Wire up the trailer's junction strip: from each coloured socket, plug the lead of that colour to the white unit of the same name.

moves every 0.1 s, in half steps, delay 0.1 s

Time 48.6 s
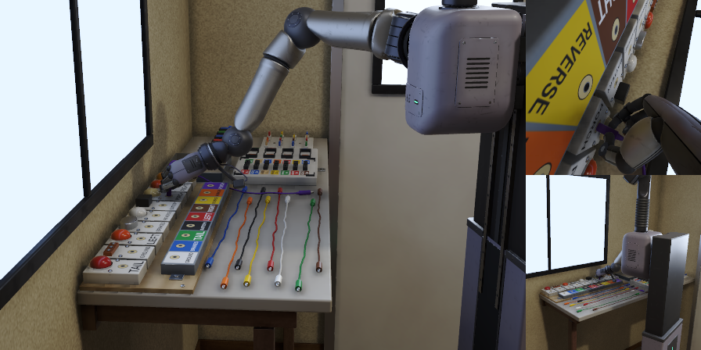C515 R446623654439562550434496425001t513529590i515548592m505537553r492536547e525533666

R504514501501500496500
R503508499507500492500
R503504499510498489500
R503498499513498487500
R503498499
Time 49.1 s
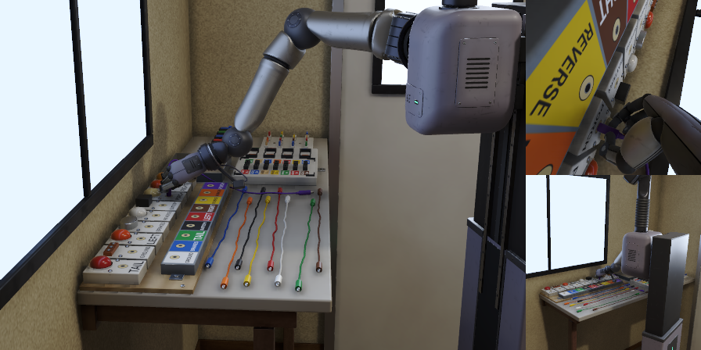C515 R446623654440562551434498425000t513530590i515548593m505537553r492536547e524532665

hold
hold
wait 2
Rt503517490i504483488
Rt501504498i501495498
R503498499t500499500i500501500
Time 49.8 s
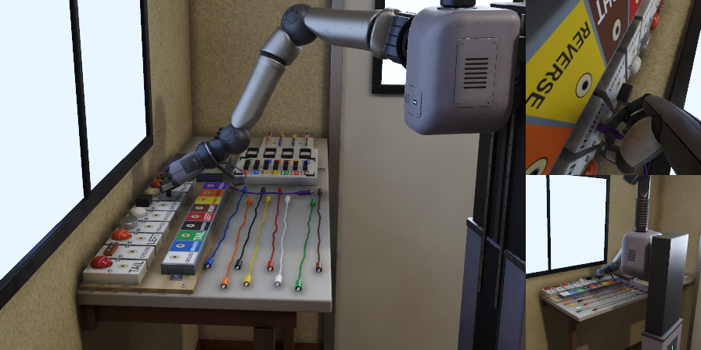C515 R446623654442563553435503424001t513529590i515548593m505537553r492536547e523530664

Rt500497500i500502500
Rt500496500i500504499
Rt500494500i499506499m500500501r500500501
Rt501495500i499508499m500499505r500499504
Rt501497500i499505499m500500505
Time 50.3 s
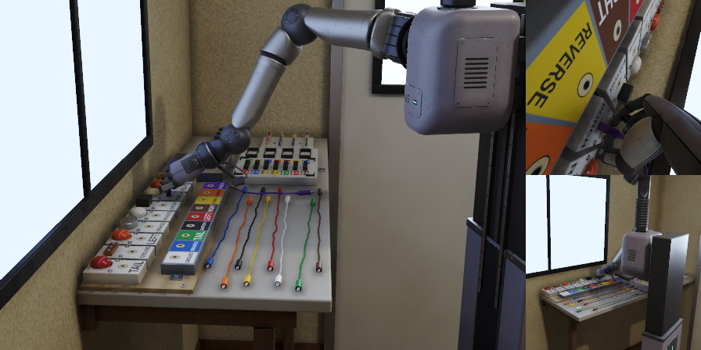C515 R447623654443563553434503425008t513525590i515553592m505537554r492536547e523530664

Ri500502500m500500505r500499504
Rt501500500i500499500m500500505r500499505
hold
Rr500499504
R506492496
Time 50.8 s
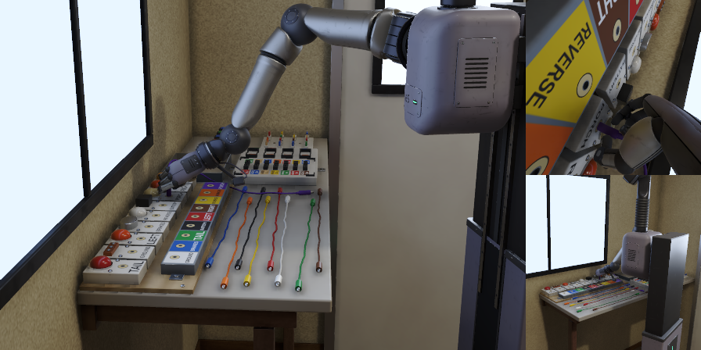C515 R447623654442563553435503425011t515523590i514556592m505537561r492534554e523530664

R518472485m500500501
R530442474
R541408465501500498500e533422520
R551388467503498492500
R573398483505494472500
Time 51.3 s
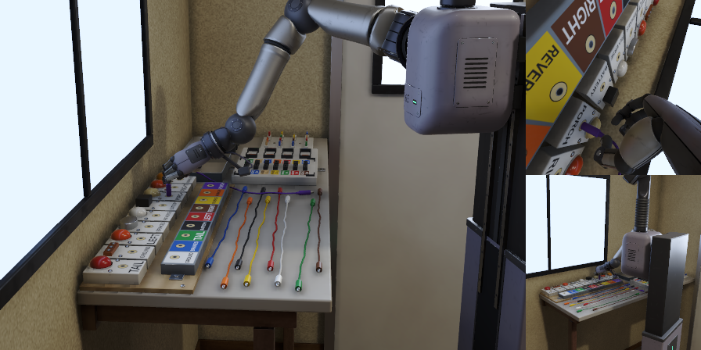C515 R451614650443563553435504424010t515523590i514556592m505536562r492534556e525524665

R594424504510488451500
R607460526514484433500
R612486542515482425500
R614504551514480420500
R614510555510480419500
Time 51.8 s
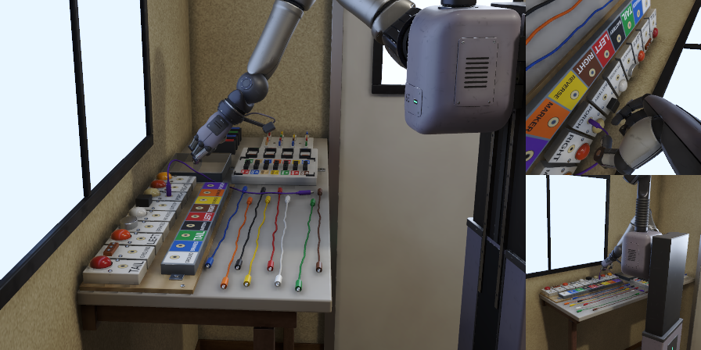C515 R469604653461575553448530420011t515523590i514556592m505536562r492534556e533500661

R618514557503476417500
R620516557494476418500
R620516557484474421500
R622518558475474424500e500532532
R620518557464474427500
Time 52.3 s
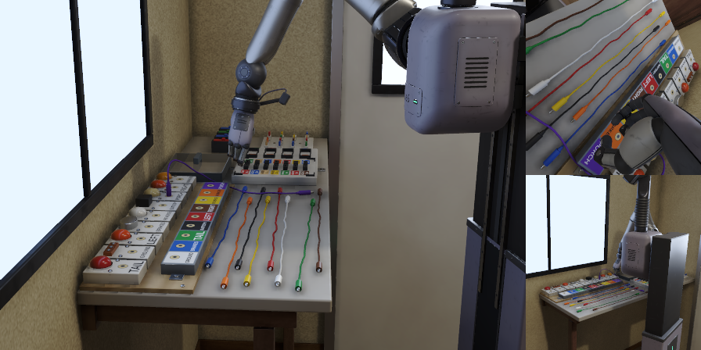C515 R493607663496587549483547414011t515523590i514556592m505536562r492534556e533494655

R617518554456474430500
R614518551451476433500
R610522550450478435500
R604538548453480438500
R590554541459482446500
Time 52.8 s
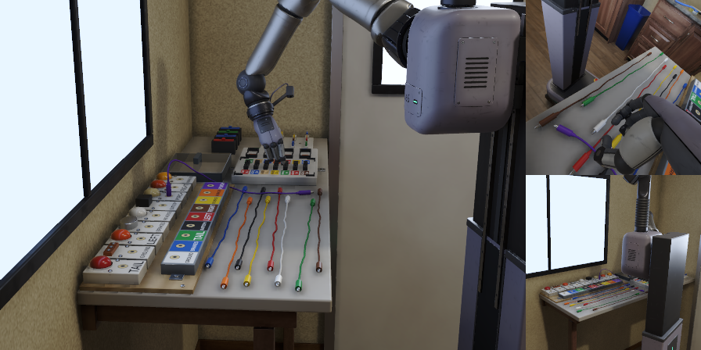C515 R516612673532592524516520403011t515523590i514556592m505536562r492534556e533506665

R564568528470488463500
R537568515484494478500
R519548506
R508526501
R503508499500500500500
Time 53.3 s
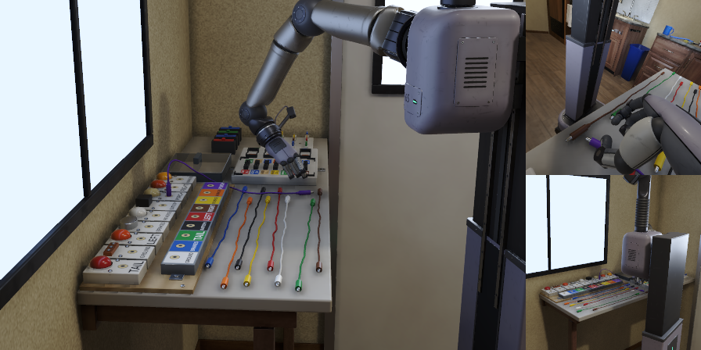C515 R526623678550586513525500403011t515523590i514556592m505536562r492534556e530526670

hold
hold
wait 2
R499522497500492500500
R499542496500488500500
R499552496500488500500
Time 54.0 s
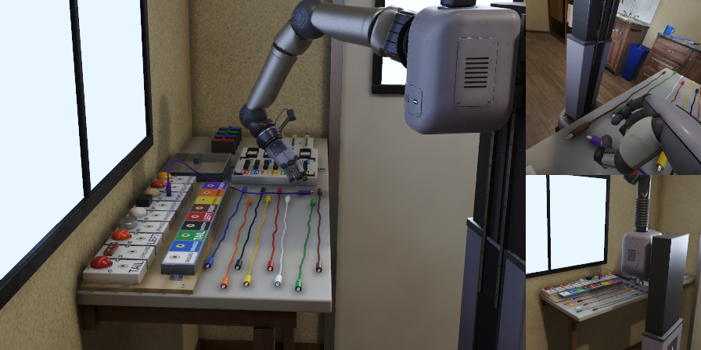C515 R526625678550586514526500403011t515523590i514556592m505536562r492534556e529527670

R501546496
R501536498
R503530499
R501522498
R501516498
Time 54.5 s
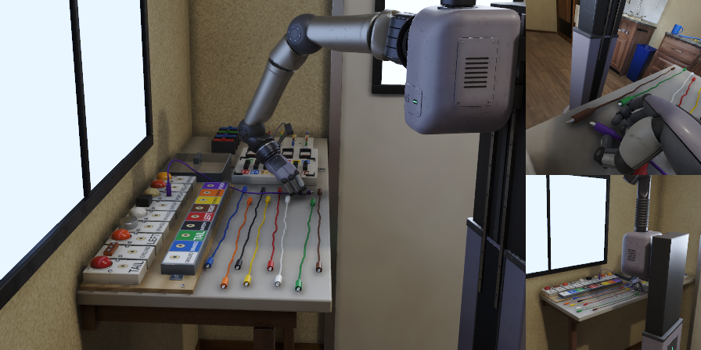C515 R526634678549586515530500405011t515523590i514556592m505536562r492534556e527536668

hold
hold
hold
hold
Rt500502500i500498500
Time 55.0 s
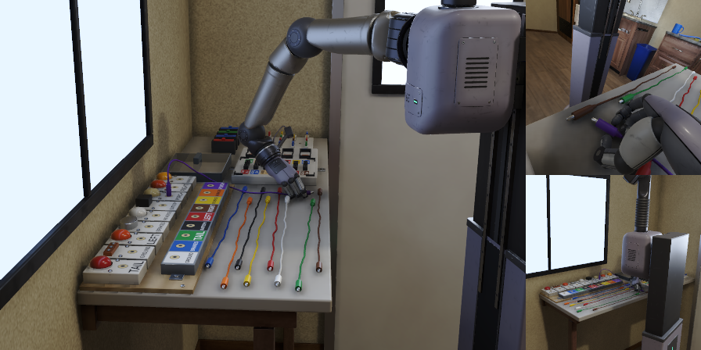C515 R526635678549586515530500405010t515523590i515555591m505536562r492534556e527538667

Rt500505500i501496500
hold
Ri500496500
Ri500496501
Ri500496501
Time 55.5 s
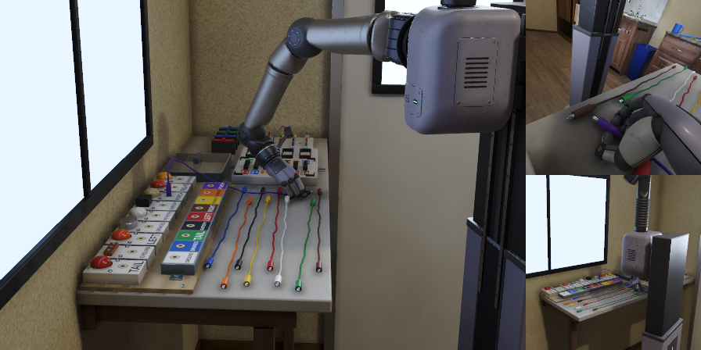C515 R526635678549586516530500405004t515527590i515551591m505536562r492534556e527538667

Rt499497501i500496501
Rt499499500i500499500
Rt500505498i501495497m500500498r500500498
Rt501510496i502491495m500500497
R502498501t501511495i502490494r500500497
